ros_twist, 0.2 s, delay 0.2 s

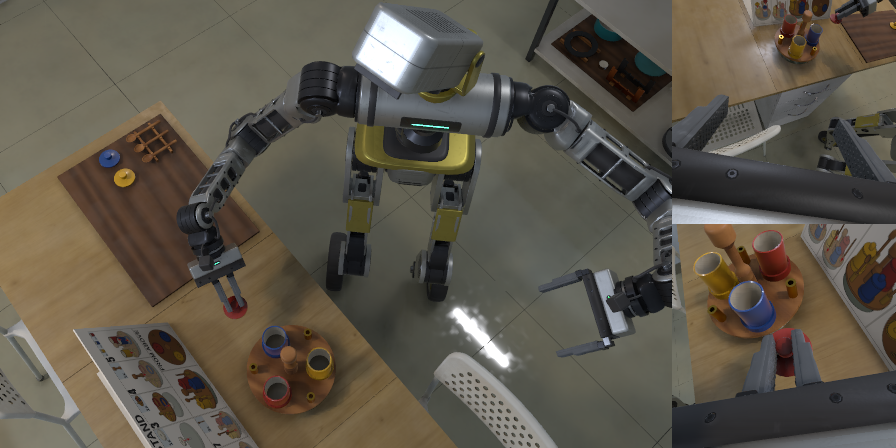R 423 -374 141, 64 42 -64, 55 -84 0, 17. L 467 248 380, 17 -75 -65, -97 -24 3, 110. Base. Camera 864 -127 1511, -43 -3 -90, -10 99 2

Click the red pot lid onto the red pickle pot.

right_twist: {linear: {x: 0.232, y: 0.143, z: 0.018}, angular: {x: 0.00, y: 0.01, z: 0.45}}
right_gripper: {position: 0.000}
left_twist: {linear: {x: 0.000, y: 0.000, z: 0.000}, angular: {x: 0.00, y: 0.00, z: 0.00}}
left_gripper: {position: 0.110}
cmd_vel: {linear: {x: 0.000, y: 0.000}, angular: {z: 0.00}}
